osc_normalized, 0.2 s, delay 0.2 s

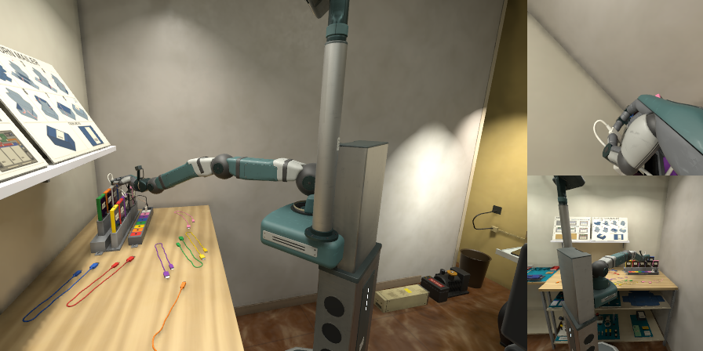R 925 291 214, 59 80 -7, 80 -60 -1, 1, tips 18 35 106, 18 58 108, 7 45 63. Base. Camera -321 791 501, 59 -78 -20, -80 -60 3

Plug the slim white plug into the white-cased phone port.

[-0.002, 0.003, -0.019, 0.000, 0.000, 0.000, 1.00, -0.001, 0.028, -0.018, 0.005, -0.026, -0.018, 0.000, -0.007, 0.007, 0.000, 0.000, 0.000]
